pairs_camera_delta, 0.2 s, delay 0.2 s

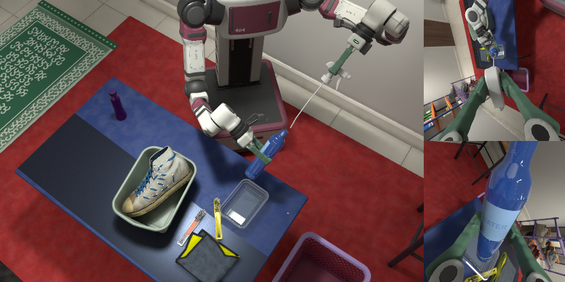R 188 54 1540, 71 67 21, -12 41 -90, 41. L 385 -225 1393, -53 75 40, 35 -24 91, 20. Camera 1570, -2 -50 -87

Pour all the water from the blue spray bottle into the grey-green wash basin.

R: position x=+0 y=+0 z=+0 rotation rx=+0.0 ry=-0.1 rz=+0.1 grip=-8 | L: position x=+0 y=+0 z=+0 grip=-19
